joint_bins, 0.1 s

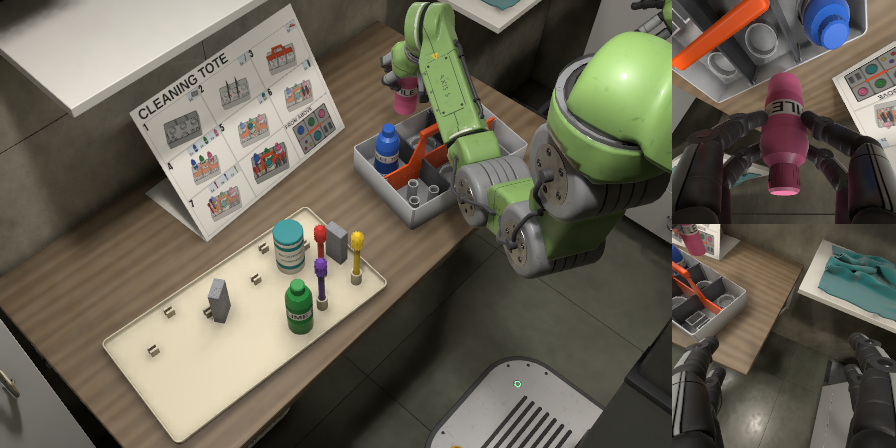R joints 79 -14 37 99 112 -146 69, 326 -489 259, 73 15 -67, 36 -92 18, 126, tips 18 -74 147, 18 74 147, -18 74 147, -18 -74 147. L joints -31 10 38 64 35 -99 -70, 583 -128 206, 37 -33 -87, 66 75 1, 31, tips 19 23 146, 18 -24 146, -18 -24 145, -18 24 146. Torso joints 833. Base. Camera -79 778 1204, 41 -43 -80, -73 -68 -1

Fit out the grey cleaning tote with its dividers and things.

128 128 128 128 128 128 128 255 128 128 128 128 128 128 128 128 128 128 128 128 121 132 125 124 128 133 123 33 128 128 128 128 128 128 128 128 128 128 128 128 128 128 128 128
